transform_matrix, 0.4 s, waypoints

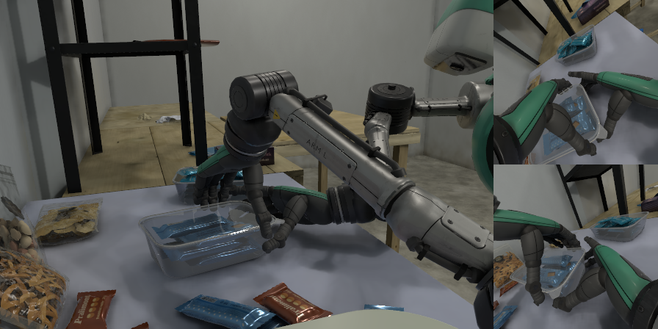R 536 333 23, 49 76 -44, 87 -44 21, 96, tips 29 -11 120, 27 145 96, 4 99 128, -13 93 124, -38 124 85. L 542 348 50, 0 0 -100, -85 52 0, 96, tips 19 23 117, 20 -118 117, 3 -117 120, -13 -118 115, -28 -109 99. Camera 255 826 282, 48 -84 -25, -87 -49 -4
right matrix: 0.038 0.873 0.486 0.536 0.484 -0.441 0.756 0.333 0.874 0.206 -0.440 0.023; gripper: 0.096; thumb: 0.029 -0.011 0.120; index: 0.027 0.145 0.096; middle: 0.004 0.099 0.128; ring: -0.013 0.093 0.124; little: -0.038 0.124 0.085
left matrix: -0.520 -0.854 -0.004 0.542 -0.854 0.520 -0.001 0.348 0.003 0.003 -1.000 0.050; gripper: 0.096; thumb: 0.019 0.023 0.117; index: 0.020 -0.118 0.117; middle: 0.003 -0.117 0.120; ring: -0.013 -0.118 0.115; little: -0.028 -0.109 0.099

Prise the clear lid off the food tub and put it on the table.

right matrix: 0.057 0.873 0.485 0.534 0.477 -0.450 0.755 0.336 0.877 0.189 -0.442 0.020; thumb: 0.031 0.015 0.124; index: 0.027 0.145 0.095; middle: 0.005 0.076 0.126; ring: -0.011 0.070 0.122
left matrix: -0.507 -0.862 0.003 0.544 -0.862 0.507 -0.003 0.350 0.001 -0.004 -1.000 0.066; thumb: 0.022 -0.032 0.124; index: 0.020 -0.078 0.125; middle: 0.003 -0.097 0.123; ring: -0.012 -0.106 0.119; little: -0.028 -0.108 0.099
